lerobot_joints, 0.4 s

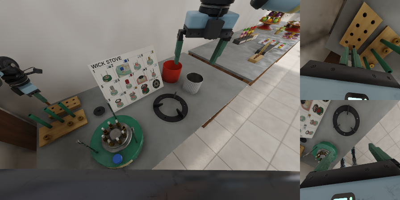R joints 142 30 -93 89 -66 101 -119, 500 -146 373, 0 0 -100, 0 -100 0, 110. L joints 126 60 -120 56 -74 75 -40, 540 601 115, 0 1 -100, -54 -84 -1, 11. Torso joints 420. Base. Camera 184 1 543, 64 0 -77, 1 -100 0
{"right_j1.pos": 142.4, "right_j2.pos": 30.4, "right_j3.pos": -92.7, "right_j4.pos": 89.4, "right_j5.pos": -66.4, "right_j6.pos": 101.1, "right_j7.pos": -119.3, "right_grip.pos": 100, "left_j1.pos": 125.7, "left_j2.pos": 60.5, "left_j3.pos": -120.4, "left_j4.pos": 56.0, "left_j5.pos": -74.1, "left_j6.pos": 75.2, "left_j7.pos": -40.5, "left_grip.pos": 10, "t1.pos": 420.2, "forward.pos": 0.0, "left.pos": 0.0, "turn_left.pos": 0.0}

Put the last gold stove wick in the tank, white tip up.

{"right_j1.pos": 142.4, "right_j2.pos": 30.3, "right_j3.pos": -92.7, "right_j4.pos": 89.3, "right_j5.pos": -66.4, "right_j6.pos": 101.1, "right_j7.pos": -119.3, "right_grip.pos": 100, "left_j1.pos": 138.2, "left_j2.pos": 66.3, "left_j3.pos": -121.2, "left_j4.pos": 77.7, "left_j5.pos": -79.0, "left_j6.pos": 82.3, "left_j7.pos": -16.3, "left_grip.pos": 5, "t1.pos": 420.1, "forward.pos": 0.0, "left.pos": 0.0, "turn_left.pos": 0.0}
